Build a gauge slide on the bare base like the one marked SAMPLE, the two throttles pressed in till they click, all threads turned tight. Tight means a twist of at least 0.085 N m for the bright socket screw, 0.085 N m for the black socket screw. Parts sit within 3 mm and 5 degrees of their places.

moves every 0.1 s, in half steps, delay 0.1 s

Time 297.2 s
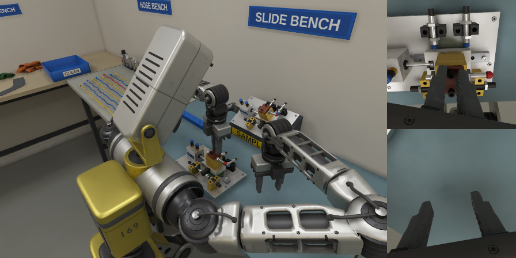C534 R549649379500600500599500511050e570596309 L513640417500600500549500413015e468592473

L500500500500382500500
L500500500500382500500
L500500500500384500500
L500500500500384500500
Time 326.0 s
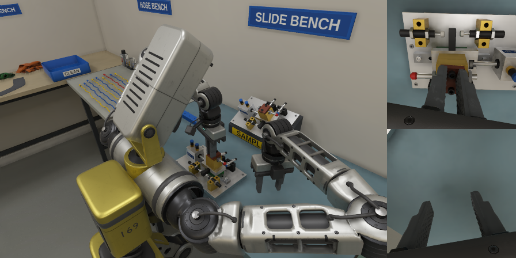C534 R549649379500600500599500511050e570596309 L507639413500600500445500583014e459568464

L500500500500378500500
L498500499500378500500
L500498500500378500500
L500498500500404500500
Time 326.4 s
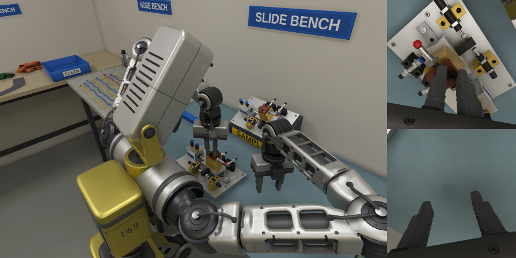C534 R549649379500600500599500511050e570596309 L507639413500600501400500509014e456559457

L500500500500452500500
hold
hold
hold
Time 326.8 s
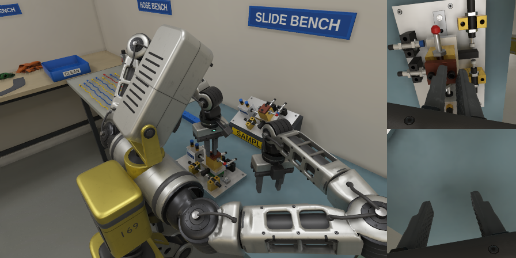C534 R549649379500600500599500511050e570596309 L507639413500600501406500466014e454555452

L500500500500500500486
hold
hold
hold
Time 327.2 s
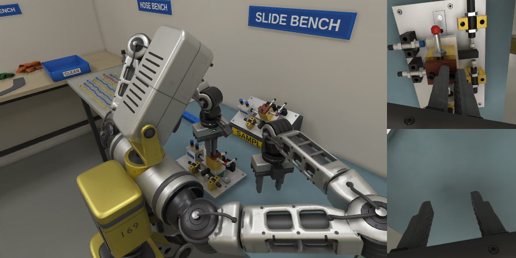C534 R549649379500600500599500511050e570596309 L507639413499600501406500466009e454555452

L500500500500528500500
L500500500500574500500
L500500500500608500500
L500500500500620500500e512536535
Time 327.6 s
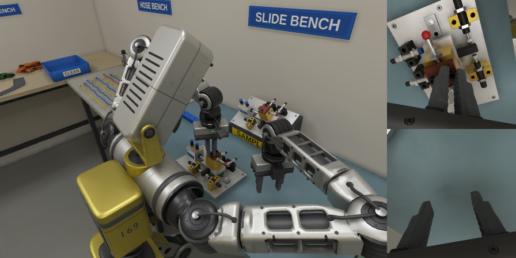C534 R549649379500600500599500511050e570596309 L507639413500600501400500500009e455558455

L500500500500622500500
L500500500500622500500
L500500500499622502500
L501500498499622502500e513536527
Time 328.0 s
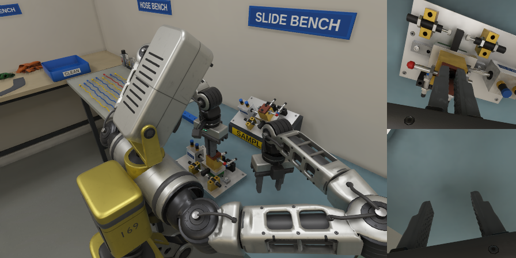C534 R549649379500600500599500511050e570596309 L507639413500600501437499578009e458566462

L501500498500622500500
L501500498498622499500
L500500500500622500500
L500500500500622500500e511534515
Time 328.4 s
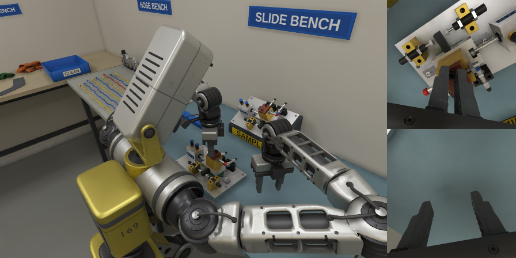C534 R549649379500600500599500511050e570596309 L507639413500600500521500598009e461574468

L500500500500622500500
L501500498499622502500
L501500498499622502500e512532511
L501500498500622500500
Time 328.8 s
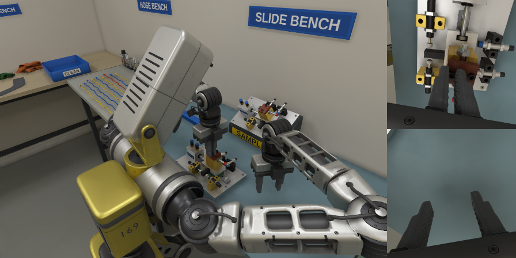C534 R549649379500600500599500511050e570596309 L507639413500600500589500545009e464582471

L498500499500622500500
L498500499500622500500
L498500499499622502500e511528505
L500500500499624502500
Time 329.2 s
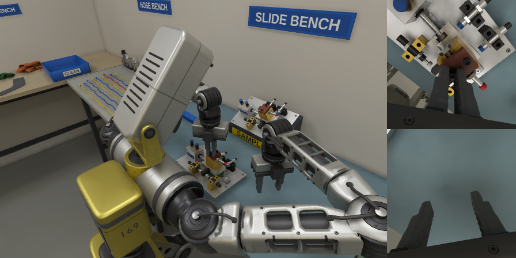C534 R549649379500600500599500511050e570596309 L507639413501600500591499459009e466589473

L500500500500624500500
L498500499500622500500e510526503
L498500499500622500500
L500500500500622500500
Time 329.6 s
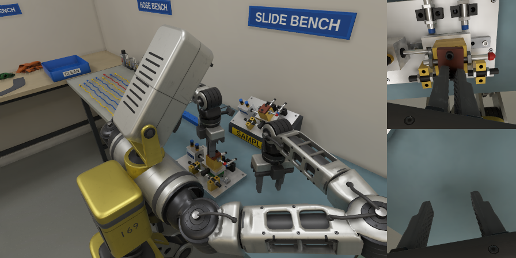C534 R549649379500600500599500511050e570596309 L507639413500600500525500403009e469595473

L500500500500622500500
L500500500500622500500e512524497
L500500500502596501500
L500500500500548500500
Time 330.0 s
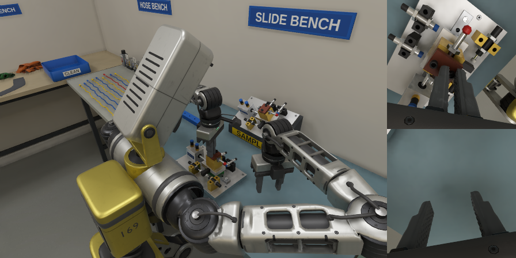C534 R549649379500600500599500511050e570596309 L507640413500600500442500419009e471601473

L500500500500514500500
hold
hold
L500500500500498500510
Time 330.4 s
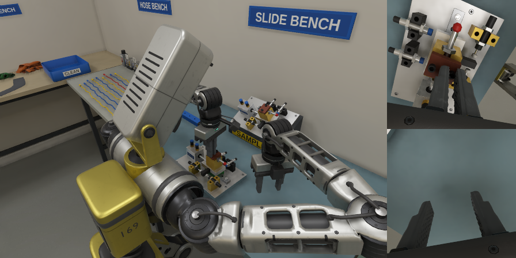C534 R549649379500600500599500511050e570596309 L507640413500600500432500427009e472602473

L500500500500498500505
hold
hold
L500500500500476500500
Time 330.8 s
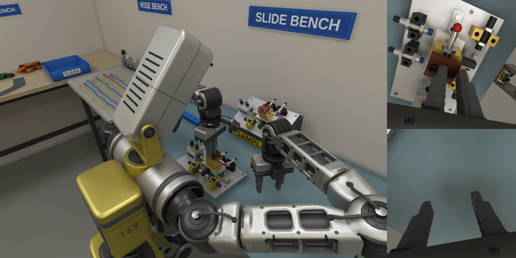C534 R549649379500600500599500511050e570596309 L507640413500600500433500426014e472602473

L500500500500430500500
L500500500500396500500e489474502
L500500500500386500500
L500500500500384500500
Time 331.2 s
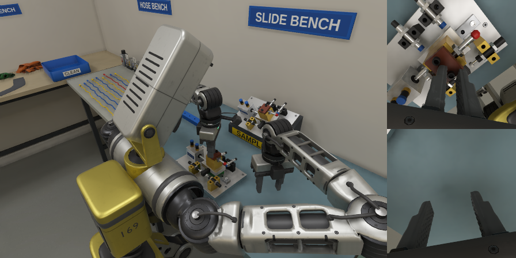C534 R549649379500600500599500511050e570596309 L507640413500600500480500402014e471599473

L500500500500382500500
L500500500500382500500e488472499
L500500500500384500500
L498498499498384499500
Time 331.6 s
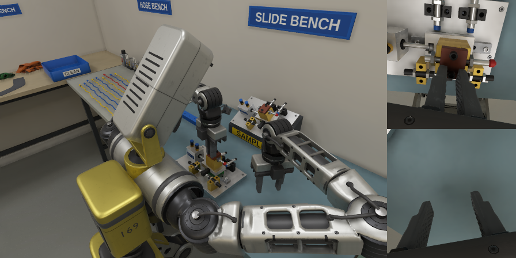C534 R549649379500600500599500511050e570596309 L507640413500600500561500421014e469594473

L500500500498384499500e485470497
L500500500500384500500
L500500500500384500500
L500500500500384500500e489468492
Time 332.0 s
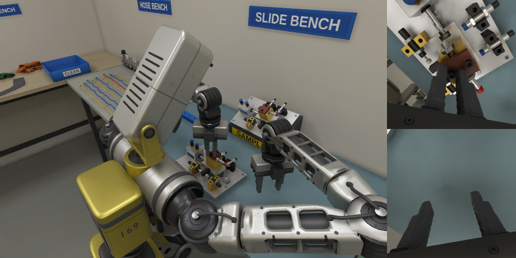C534 R549649379500600500599500511050e570596309 L507640413500600500600500493014e466587472

L500500500500384500500
L500498500500382500500
L500500500500382500500
L502500501500384500500e486464485
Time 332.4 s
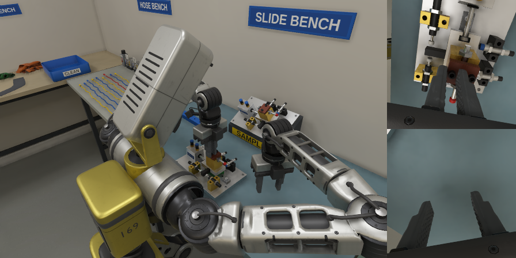C534 R549649379500600500599500511050e570596309 L507639413500600500571500571014e464581471

L500500500500384500500
L500498500500384500500
L500500500500384500500
L500500500501384498500e488462479
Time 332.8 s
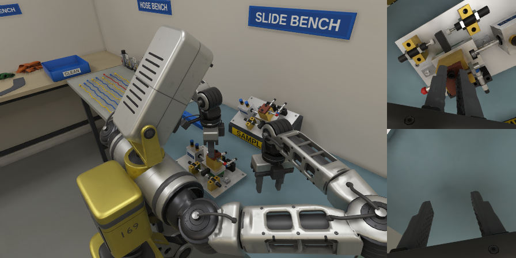C534 R549649379500600500599500511050e570596309 L507639413500600500494500600014e461574467

L500500500501384498500
L498500499500408500500
L500500500500454500500
L500500500500488500500
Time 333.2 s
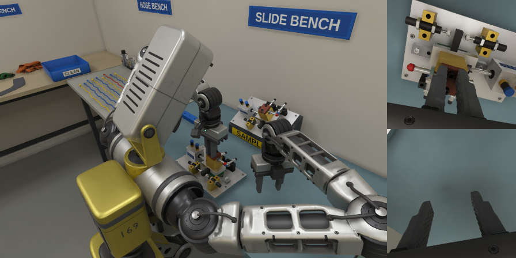C534 R549649379500600500599500511050e570596309 L507640413500600501430500571014e459567463

hold
L500500500
L500500500500500500486
hold
hold
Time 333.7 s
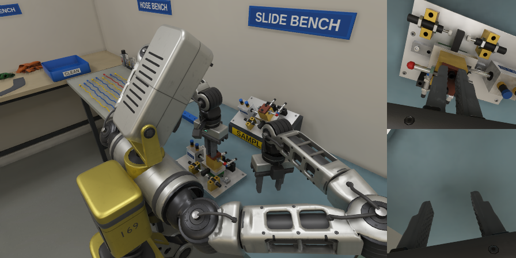C534 R549649379500600500599500511050e570596309 L507640413500600501428500570009e459566463

hold
L500500500500526500500
L500500500500572500500e505520513
L500500500500604500500
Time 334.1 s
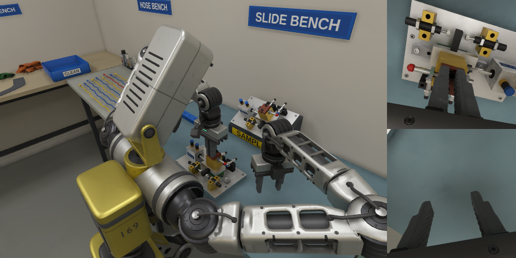C534 R549649379500600500599500511050e570596309 L507640413500600501439500579009e459567463

L500500500500614500500
L500498500500616500500
L500498500500616500500e512532518
L500498500500616500500
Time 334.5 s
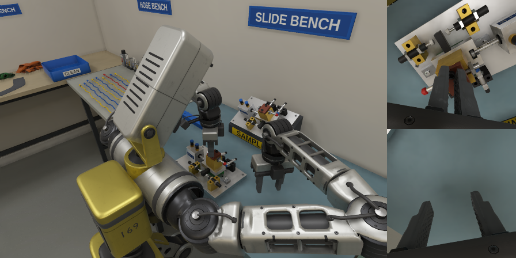C534 R549649379500600500599500511050e570596309 L507640413501600501517499599009e461574468

L501498498500616500500
L501498498499618502500e512532511
L501498498499618502500
L500498500500616500500
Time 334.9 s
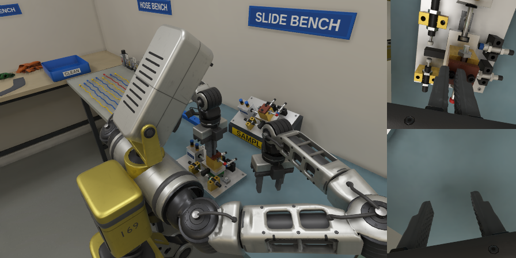C534 R549649379500600500599500511050e570596309 L507640413500600500585500552009e464581471

L498498499500616500500
L498498499500616500500e510526507
L500498497500616500500
L500498500500616500500
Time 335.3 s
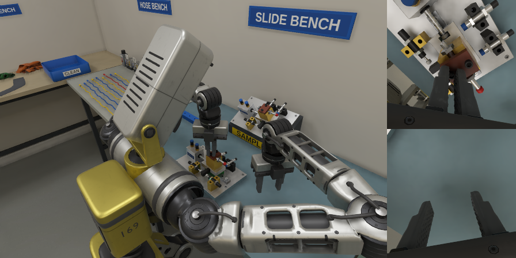C534 R549649379500600500599500511050e570596309 L507640413500600500596499471009e466588473

L498496499499618502500
L498498499499618502500e510522500
L500498500500618500500
L500498500500618500500
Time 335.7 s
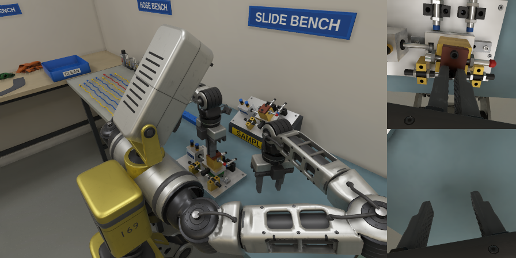C534 R549649379500600500599500511050e570596309 L507640413499600499541499409009e468594473

L500498500500616500500
L501498498501616498500
L501498498501618498500e508516499
L498498499500594500500
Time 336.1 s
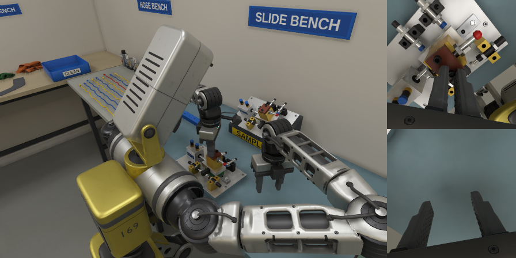C534 R549649379500600500599500511050e570596309 L507639413500600500459500409009e471600473

L498498499500548500500
hold
hold
hold
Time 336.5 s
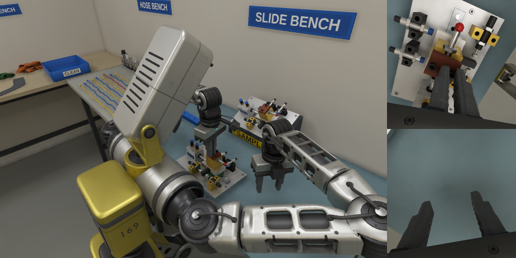C534 R549649379500600500599500511050e570596309 L507639413500600500432500426008e472601473

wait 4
L500498497499500502510
L500498497499500502506
hold
hold
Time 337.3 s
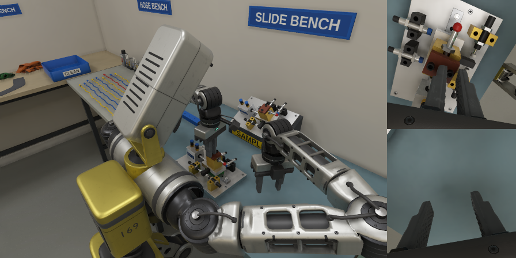C534 R549649379500600500599500511050e570596309 L507639413499600500432499426014e472601473

L499490502
L498472503500498500500
L488464516500488500500e477470508
L470470538500470500500e444460524
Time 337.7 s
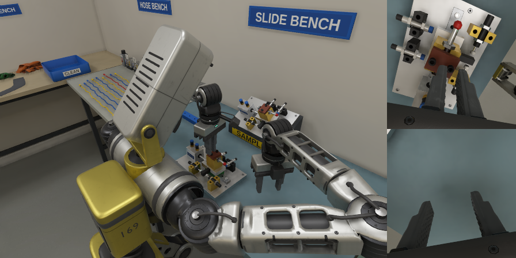C534 R549649379500600500599500511050e570596309 L507635413499600500433499426014e471600473

L449486564500452500500e412476540
L435504584500438500500e389502549
L429518592500432500500e377520545
L428526594500430500500e367526535
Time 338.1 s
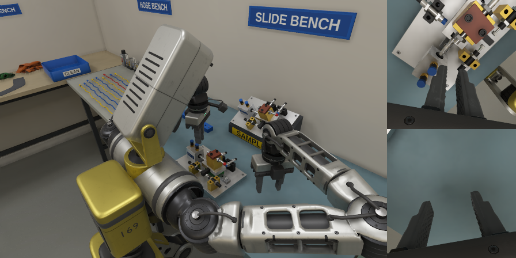C534 R549649379500600500599500511050e570596309 L496634428500600500465500406014e455596481

L428528594502430501500
L428530594500430503500
L427532593499430502500
L428532594500430500500
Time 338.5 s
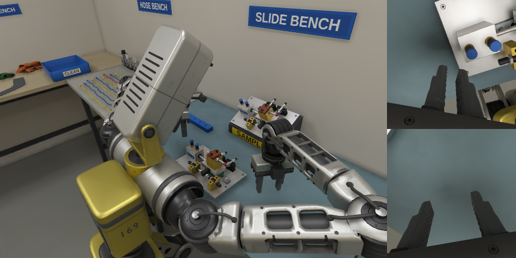C534 R549649379500600500599500511050e570596309 L481640448499600499516499401014e426602486

L429530592502430501500
L431530590502430501500
L437526581502438501500
L451520561500454500500
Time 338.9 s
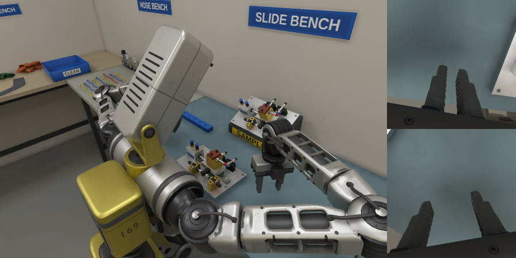C534 R549649379500600500599500511050e570596309 L466646467500600499563499422014e400610480

L470512538500472500500
L488506516502488501500
hold
L502500501
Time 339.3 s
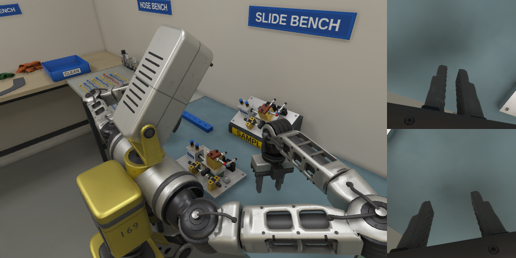C534 R549649379500600500599500511050e570596309 L460649474500600499576500435014e390612476

hold
R487494511500496500508
R468484531500488500500
R446470552500478500500
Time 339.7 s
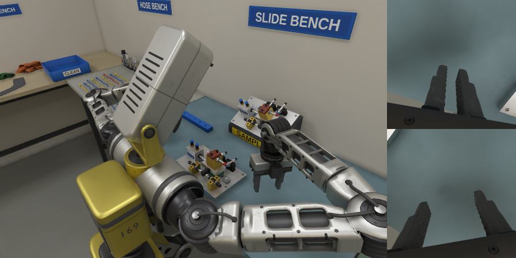C534 R548648380500600500599500514058e570596310 L461649474500600500576500434014e391612476

R426460570500472500500 L500500500
R414456579500468500500e485452610
R412454582500466500500
R410456581500466500500
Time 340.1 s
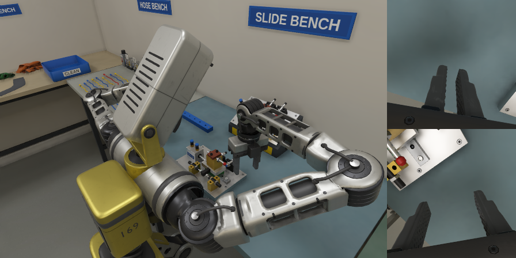C534 R532639395500600500594500534058e569588330 L461649474500600500575500434014e391612476

R409462583502466501500
R418478574502470501500
R435500560502476501500
R458522539500484500500
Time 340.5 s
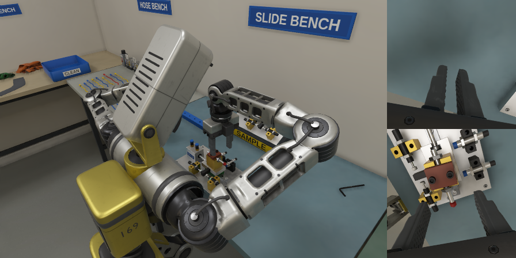C534 R514633412500600500584500555058e560582354 L460649474500600500575500434014e391612476

R482538519500492500500
R497534505
R501518498502500501500
hold
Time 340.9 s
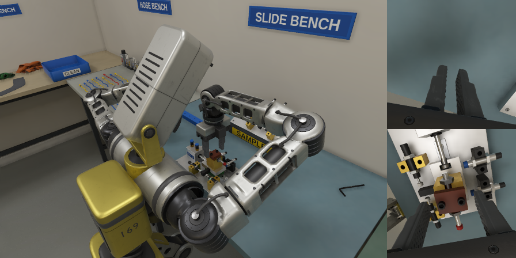C534 R510639415500600500580500559058e558584361 L461649474500600500575500434014e391612476

hold
hold
R500518500500496500500
R500536500500492500500
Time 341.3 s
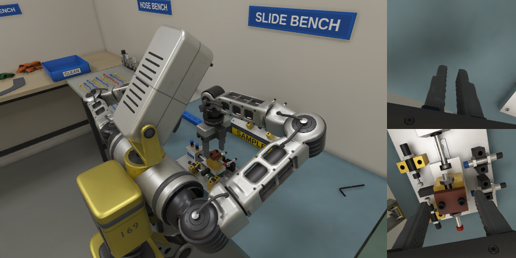C534 R510640415500600500580500559058e558585361 L461649474500600500575500434014e391612476

R500540500500492500500e505514503
R500532500500494500500e503508502
R501518498
hold
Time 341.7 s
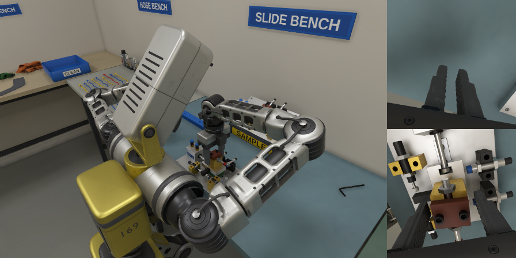C534 R510647415500600500577500564058e559587362 L460649474500600500575500434014e391611476

R500500500
hold
R500500500500500500460
R500500500500500500460
R500500500500500500460
R500500500500500500490
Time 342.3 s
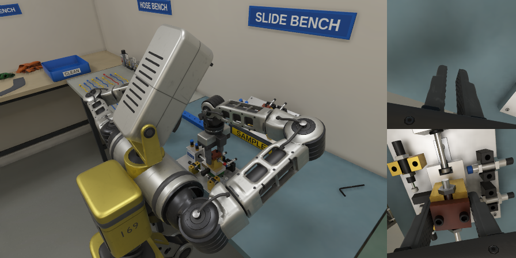C534 R510648415500600500577500563040e559588362 L460649474500600499575500434014e391611476

R500500500500500500490
R500500500500500500490
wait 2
R500500500500500500512
hold
